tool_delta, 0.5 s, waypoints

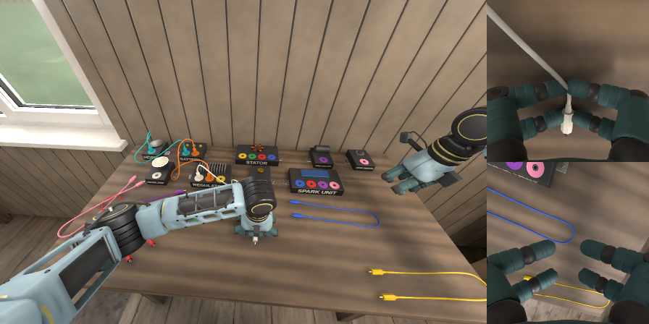R 411 383 315, -5 98 17, 96 1 27, 22, tips 19 -19 109, 19 20 109, -19 19 109, -19 -19 109. L 37 537 273, 2 99 14, 100 -1 -7, 0, tips 19 5 107, 19 -6 107, -19 -11 105, -19 11 106. Base. Camera 529, 0 68 74, 100 0 0

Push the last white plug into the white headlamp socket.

R500500500500500500501t500499500i500500500m500500500r500500500 L517491431494507506500t500485486i500522477m500520482r500480481 B500500500
